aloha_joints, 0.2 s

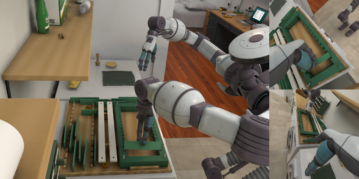R joints 116 88 -54 118 116 -78 -22, 562 -397 193, 0 0 -100, 58 82 0, 119, tips 21 -14 152, 34 130 154, 9 130 155. L joints 152 45 -109 111 106 -77 -33, 668 176 82, 10 52 -85, 3 85 53, 0, tips 21 -49 153, 29 -70 154, 6 -70 155. Torso joints 275. Base. Camera 873 1059 825, -14 -87 -48, -99 12 7
[2.646, 0.790, -1.905, 1.935, 1.842, -1.339, -0.577, 0.00, 0.021, -0.049, 0.153, 0.029, -0.070, 0.154, 0.006, -0.070, 0.155, 2.019, 1.538, -0.951, 2.057, 2.018, -1.353, -0.380, 1.00, 0.021, -0.014, 0.152, 0.034, 0.130, 0.154, 0.009, 0.130, 0.155, 0.275, 0.000, 0.000, 0.000]

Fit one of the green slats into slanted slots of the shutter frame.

[2.636, 0.793, -1.908, 1.925, 1.849, -1.344, -0.578, 0.00, 0.024, -0.072, 0.144, 0.029, -0.054, 0.148, 0.006, -0.063, 0.151, 2.019, 1.537, -0.951, 2.056, 2.017, -1.354, -0.379, 1.00, 0.021, -0.014, 0.152, 0.034, 0.130, 0.154, 0.009, 0.130, 0.155, 0.275, 0.000, 0.000, 0.000]
